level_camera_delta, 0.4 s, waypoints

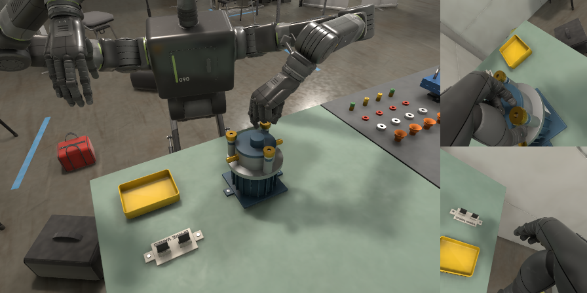R -298 288 558, 0 100 0, 17 0 -99, 96, tips 15 -12 123, 21 106 124, 4 106 125, -13 107 122, -28 104 102. L 97 439 609, 1 100 0, 95 -1 31, 20, tips 15 -23 124, 15 -72 126, 6 -43 73, -10 -40 62, -22 -40 57. Base. Camera 1417, -3 65 76, 100 5 0

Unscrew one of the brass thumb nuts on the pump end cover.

R500500500t500500500 L499500499500597500499t500500500i500501500m500500501r500500503l500500501 B500500500
